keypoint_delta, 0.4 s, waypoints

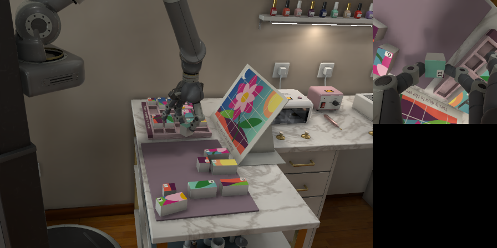R 42 604 1225, 0 100 0, -68 0 73, 33, tips 0 -29 175, 30 100 175, 0 27 177, -30 95 176. Base. Camera 717, 3 44 90, 100 -6 0

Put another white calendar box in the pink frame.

R453502571501500535497500466t500508498i500500500m500487497r500500500
